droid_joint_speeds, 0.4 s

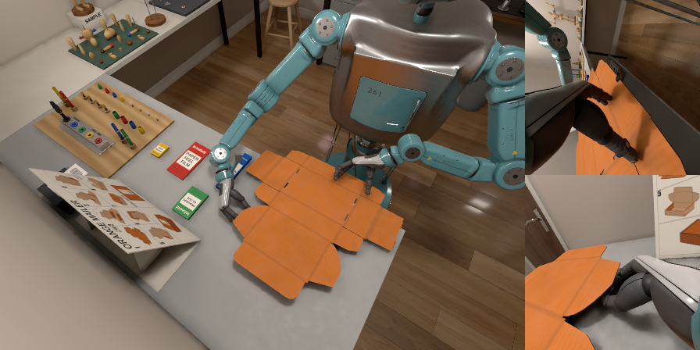R joints 41 34 -20 58 102 -49 -8, 625 -274 21, 6 84 -53, 100 -8 0, 10, tips 15 35 125, 21 59 125, 4 60 126. L joints 35 35 -74 130 13 -55 -23, 348 1 5, 59 -8 -81, 13 99 0, 96, tips 15 12 123, 21 -106 124, 4 -106 125. Torso joints 240. Base. Camera 930 -13 853, -47 -29 -83, -46 89 -5

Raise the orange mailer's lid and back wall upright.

[0.00, -0.01, 0.00, 0.00, -0.01, 0.01, 0.00, 0.90, 0.000, 0.000, 0.000, 0.000, 0.000, 0.000, 0.000, 0.000, 0.000, 0.03, 0.00, 0.08, -0.05, -0.32, 0.24, -0.08, 0.00, 0.000, 0.000, 0.000, 0.000, 0.000, 0.000, 0.000, 0.000, 0.000, 0.000, 0.000, 0.000, 0.000]
